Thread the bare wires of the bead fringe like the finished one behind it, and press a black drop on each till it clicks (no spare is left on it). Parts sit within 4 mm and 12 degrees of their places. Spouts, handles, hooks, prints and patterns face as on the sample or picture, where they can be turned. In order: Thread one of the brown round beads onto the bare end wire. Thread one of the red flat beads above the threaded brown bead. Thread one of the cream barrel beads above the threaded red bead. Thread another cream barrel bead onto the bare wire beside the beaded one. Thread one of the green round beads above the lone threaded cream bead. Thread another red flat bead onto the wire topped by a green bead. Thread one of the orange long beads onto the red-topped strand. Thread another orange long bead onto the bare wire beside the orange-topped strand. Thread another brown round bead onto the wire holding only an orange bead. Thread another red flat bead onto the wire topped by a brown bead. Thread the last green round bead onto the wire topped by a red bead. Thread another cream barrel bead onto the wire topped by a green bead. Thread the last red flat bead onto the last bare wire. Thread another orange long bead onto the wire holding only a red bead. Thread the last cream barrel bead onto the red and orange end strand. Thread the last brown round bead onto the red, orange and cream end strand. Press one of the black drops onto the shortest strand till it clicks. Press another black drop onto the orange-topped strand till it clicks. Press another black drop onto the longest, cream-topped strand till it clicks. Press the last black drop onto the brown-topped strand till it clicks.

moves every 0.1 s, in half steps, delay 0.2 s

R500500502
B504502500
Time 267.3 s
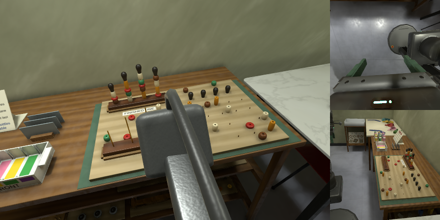C538 R503553242500600500596500527110e590463252

B514509500
B527517500
B538524499
B545529499
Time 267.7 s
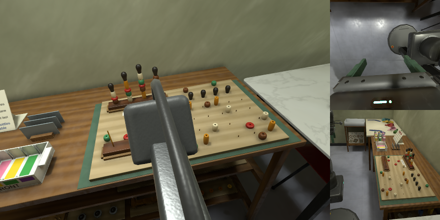C538 R500552244500600500596500527110e587463254

B547531499
B545529500
B539525500
B529518500
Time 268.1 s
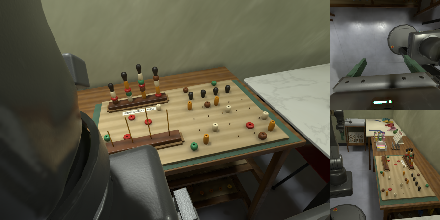C538 R482553261500600500596500527110e571463268

B517510499
hold
hold
R503498497
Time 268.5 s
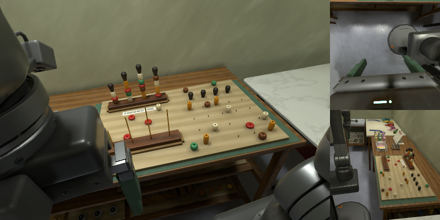C538 R472553270500600500596500527110e559463279

hold
hold
hold
hold
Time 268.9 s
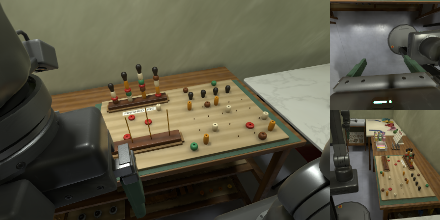C538 R473553269500600500596500527110e560463279

R502500502
R507504513
R514508526498502500489
R527516549498506500500
R538526569498506500477
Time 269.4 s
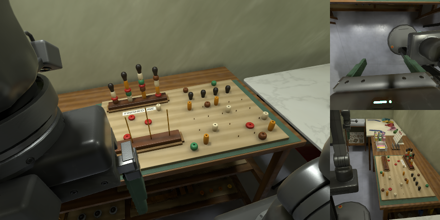C538 R474553271500600500596500527110e560463279

R545530582498508498500
R548530588496508499467
R548532588496508499500
R548534588498508498489
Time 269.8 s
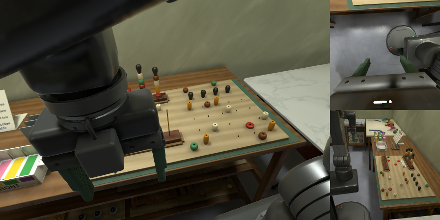C538 R482559286500600497598500521078e566464279

R548534588500508498500
R548532588498508498488
R548532588498508498500
R548534588498508500489
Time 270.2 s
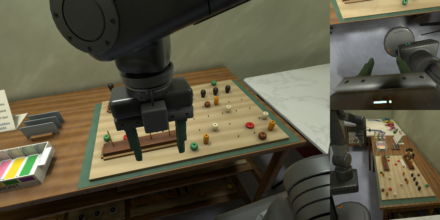C538 R493566305501600494599500516055e567464275

R548532588498508498500
R549532589498508498500
R547534590500508498500
R546534588500508498500
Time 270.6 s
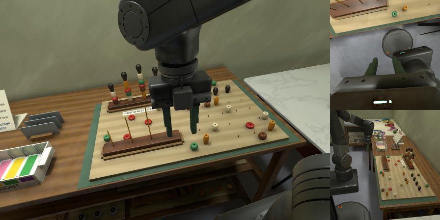C538 R503573323500600491600500509042e560463275

R548532588498508498500
R548532588498508498500
R546530584498506498500
R539528575498506500500
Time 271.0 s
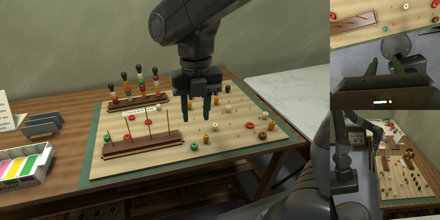C538 R514581342500599488600500503042e549464284

R531520557
R520512534500502498500
R509506514
R503502503
